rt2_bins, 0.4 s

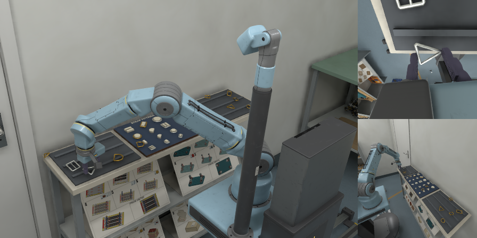R 481 468 888, 6 2 -100, 20 -98 -1, 46. Base. Camera -662 1002 1847, 65 -56 -51, -64 -77 3

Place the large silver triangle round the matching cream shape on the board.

0 147 74 139 128 128 108 128 128 128 128
